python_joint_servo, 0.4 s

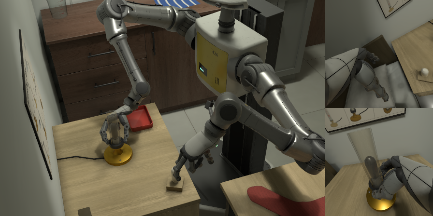R joints 116 29 -118 116 -147 59 8, 608 34 83, 34 62 -71, 87 -49 0, 52, tips 13 15 134, 26 83 135, 6 85 135, -11 45 61. L joints 17 80 15 131 77 -93 43, 506 445 252, 0 0 -100, -100 0 0, 104, tips 9 10 133, 26 -112 135, 6 -113 135, -11 -44 72. Torso joints 597. Base. Camera 984 1162 1228, -36 -68 -64, -86 50 -5
right.servo_j([2.018, 0.514, -2.066, 2.025, -2.572, 1.038, 0.139])
right.gripper.move(0.052)
right.move_thumb(0.013, 0.015, 0.134)
right.move_index(0.026, 0.083, 0.135)
right.move_middle(0.006, 0.085, 0.135)
right.move_ring(-0.011, 0.045, 0.061)
left.servo_j([0.301, 1.396, 0.256, 2.293, 1.345, -1.624, 0.743])
left.gripper.move(0.104)
left.move_thumb(0.009, 0.010, 0.133)
left.move_index(0.026, -0.112, 0.135)
left.move_middle(0.006, -0.113, 0.135)
left.move_ring(-0.011, -0.044, 0.072)
torso.move(0.597)
base.move(0.000, 0.000, 0.000)

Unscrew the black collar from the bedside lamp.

right.servo_j([1.844, 0.792, -1.983, 1.870, -2.885, 0.244, -0.375])
right.gripper.move(0.038)
right.move_thumb(0.013, 0.028, 0.133)
right.move_index(0.026, 0.080, 0.135)
right.move_middle(0.006, 0.078, 0.134)
right.move_ring(-0.011, 0.046, 0.060)
left.servo_j([0.294, 1.394, 0.262, 2.290, 1.344, -1.624, 0.738])
